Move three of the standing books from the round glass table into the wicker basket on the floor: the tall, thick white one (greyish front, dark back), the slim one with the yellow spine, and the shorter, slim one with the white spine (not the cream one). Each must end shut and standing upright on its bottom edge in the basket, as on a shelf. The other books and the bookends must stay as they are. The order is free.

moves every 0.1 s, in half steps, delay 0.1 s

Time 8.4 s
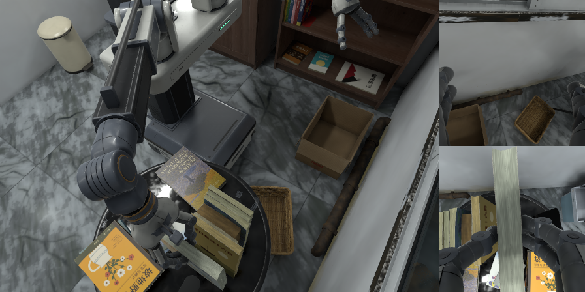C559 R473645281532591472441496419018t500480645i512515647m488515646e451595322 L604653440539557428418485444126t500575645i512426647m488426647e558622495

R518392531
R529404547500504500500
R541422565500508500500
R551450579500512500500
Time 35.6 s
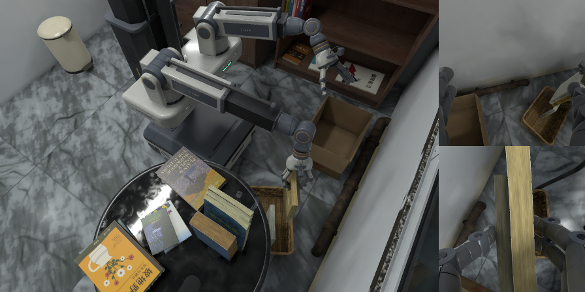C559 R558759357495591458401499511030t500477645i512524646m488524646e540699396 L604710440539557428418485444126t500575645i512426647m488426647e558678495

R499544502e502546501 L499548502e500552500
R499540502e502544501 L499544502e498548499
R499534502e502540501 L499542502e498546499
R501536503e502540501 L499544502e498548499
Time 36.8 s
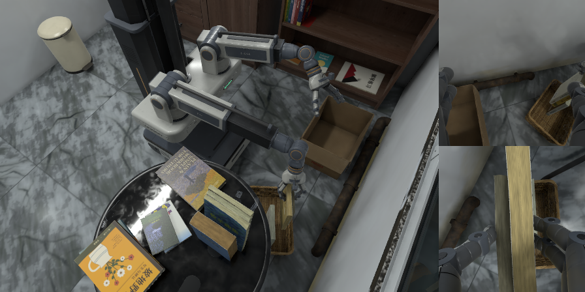C559 R558790357495591458401499511030t500477645i512524646m488524646e540730396 L604741440539557427418485444126t500575645i512426647m488426647e558709495

R499536502e502540501 L497540501e498544499
R499536502e502542501 L497542501e498544499
R499532502e502538501 L499538502e498542499
R502524501e502532501 L500530500e500536500
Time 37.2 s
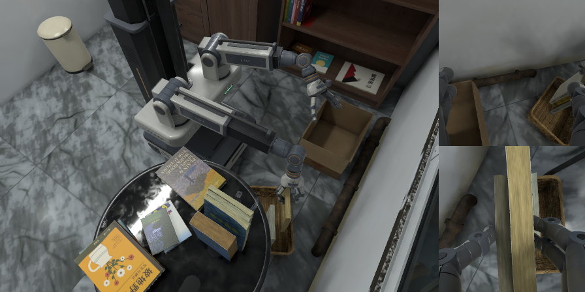C559 R558799357495591458401499511030t500477645i512524646m488524646e540740396 L604751440539557428418485444126t500575645i512426647m488426647e558719495

R502514501 L499518502
R499504502e502508501 L499508502e498512499
hold
hold
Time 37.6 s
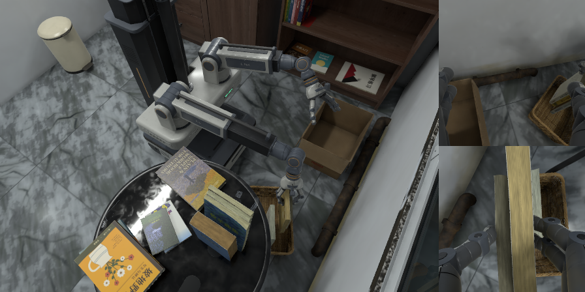C559 R558804357495591458401499511030t500477645i512524646m488524646e540745396 L604755440539557428418485444126t500575645i512426647m488426647e558724495

hold
hold
hold
hold
Rt500522492
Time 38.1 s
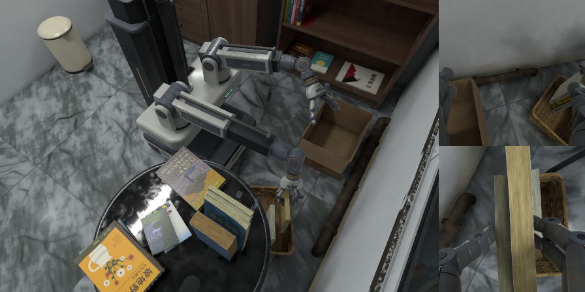C559 R558803357495591458401499511030t500477645i512524646m488524646e540745396 L604755440539557428418485444126t500575645i512426647m488426647e558724495

hold
R501494503
R503508502499500502500
R507528500501500503500t500523491m500481493
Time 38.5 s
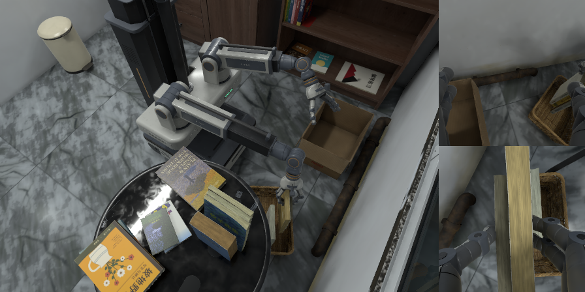C559 R558804357495591458401499511030t500476645i512523646m488523646e540745396 L604755440539557427418485444126t500575645i512426647m488426647e558724495

R513548499499500504500
R517564499500500507500
R519574500500500507500
R520578499501500506500
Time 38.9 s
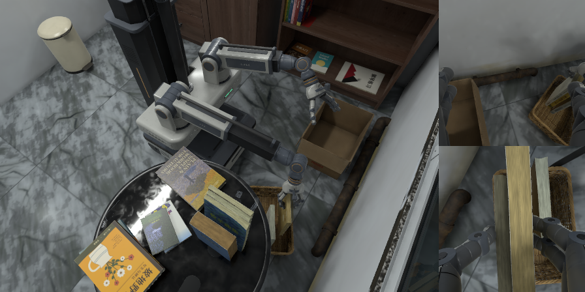C559 R561817357490590458401494511030t500476645i512523646m488523646e545755395 L604755440539557428418485444126t500575645i512426647m488426647e558724495

R520578499499498504500
R519572500499498504500
R516556501501500503500
R512540500501500503500
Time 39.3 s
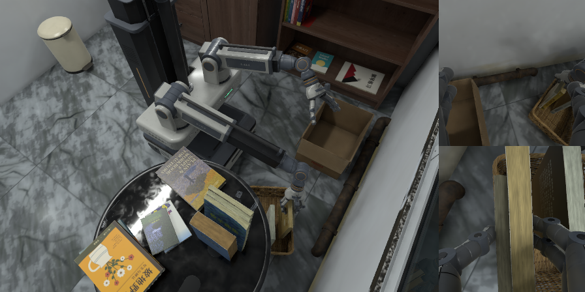C559 R565836357487590459401491510030t500476645i512523646m488523646e551771394 L604755440539557428418485444126t500575645i512426647m488426647e558724495

R509526501501500503500
R506516502501500503500
R507510500
R507508500499500502500t500516495i500487496m500486496
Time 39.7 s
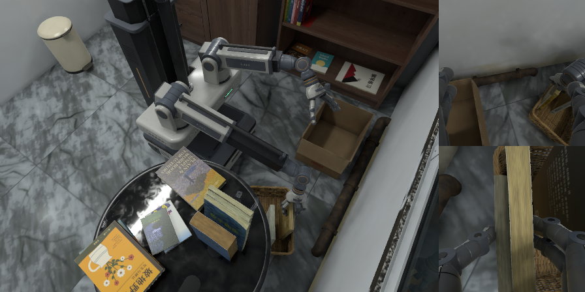C559 R567843357486590459401489510030t500476645i512523646m488523646e555779393 L604755440539557427418485444126t500575645i512426647m488426647e558724495

R503502502t500505499i500496499m500496499
Rt500499500i500501500m500501500
Rt500498500i500502500m500502500
Rt500497500i500503500m500503500
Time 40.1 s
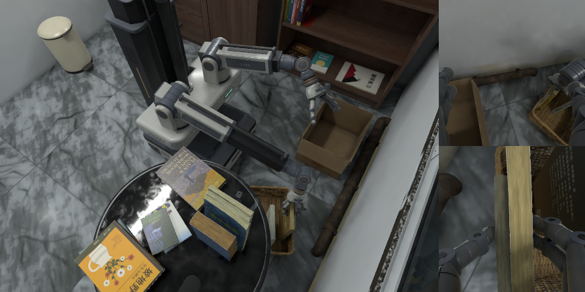C559 R568844357485590459401488510033t500474646i512525646m488525647e556780393 L604755440539557427418485444126t500575645i512426647m488426647e558724495

Rt500496500i500504500m500504500
Rt500487500i500512500m500512500
Rt500489500i500510500m500510500
R500498500t500492500
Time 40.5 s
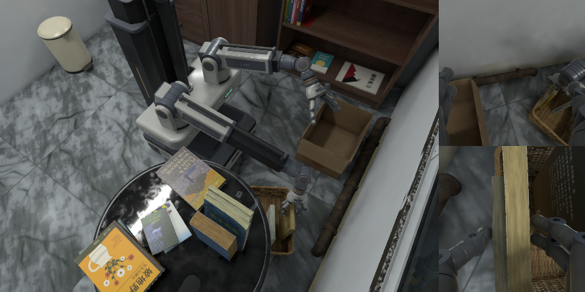C559 R568844357485590459401488510048t500467646i512531647m488531647e556780393 L604755440539557427418485444126t500575645i512426647m488426647e558724495

Rt500498500
hold
Rm500501500
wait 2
R500482500
R503466499
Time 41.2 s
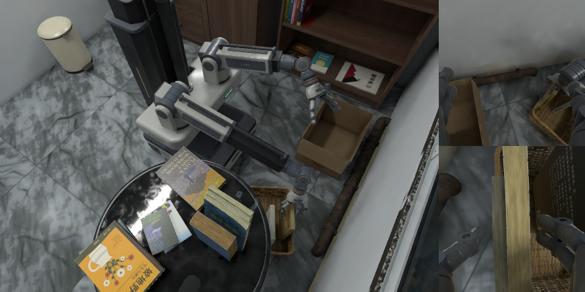C559 R568844357485590459401488510057t500462646i512536646m488537646e556780393 L604755440539557427418485444126t500575645i512426647m488426647e558724495

R507452500
R507442500
R506436502
R503436502
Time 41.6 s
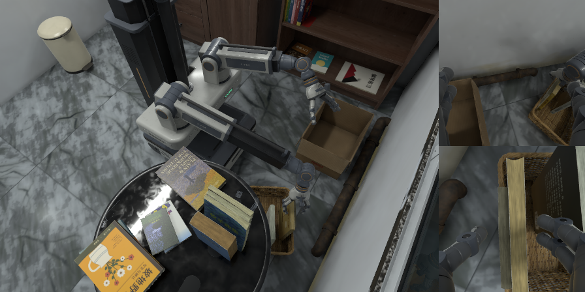C559 R569833356485590459401488510057t500462646i512536646m488537646e557772393 L604755440539557427418485444126t500575645i512426647m488426647e558724495

R493434507
R479432515
R467428521
R459426526
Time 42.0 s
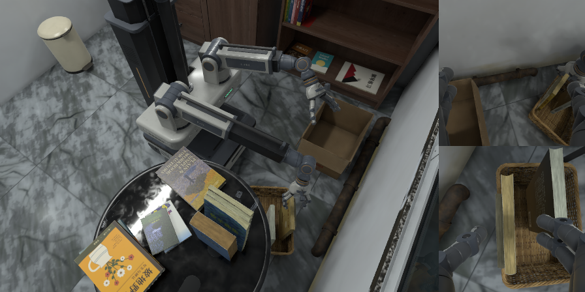C559 R567819359485590459401488510057t500462646i512536646m488537646e555760395 L604755440539557427418485444126t500575645i512426647m488426647e558724495

R460434524
R469446518
R477460514
R485472509
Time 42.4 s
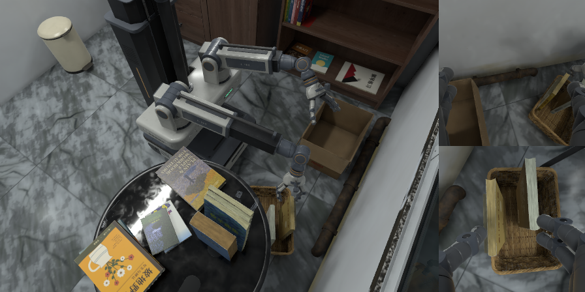C559 R559806363485590459401489510057t500462646i512536646m488537646e547749400 L604755440539557427418485444126t500575645i512426647m488426647e558724495

R492486505
hold
hold
hold
hold
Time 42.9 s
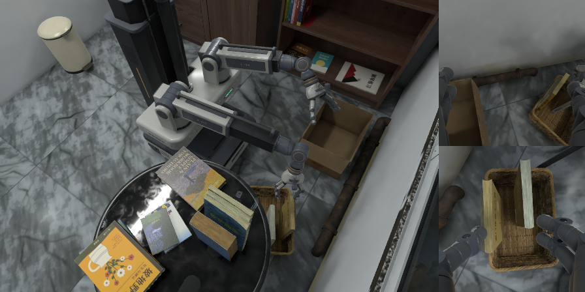C559 R558804364485590459401488510057t500462646i512536646m488537646e545746401 L604755440539557427418485444126t500575645i512426647m488426647e558724495

hold
R498498499
hold
hold
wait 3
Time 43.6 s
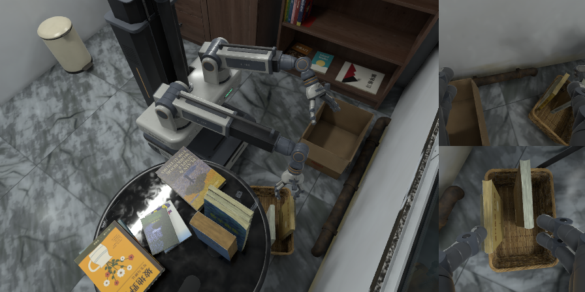C559 R558804364485590459401488510057t500462646i512536646m488537646e545746401 L604755440539557427418485444126t500575645i512426647m488426647e558724495

hold
hold
hold
hold
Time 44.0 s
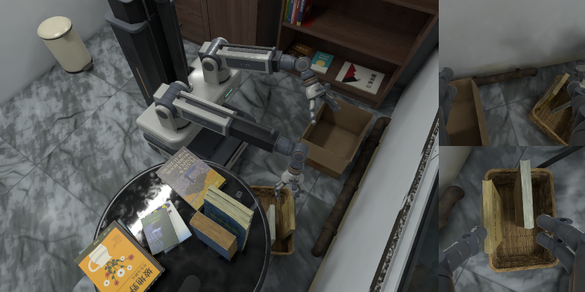C559 R558804364485590459401488510057t500462646i512536646m488537646e545746401 L604755440539557427418485444126t500575645i512426647m488426647e558724495

done
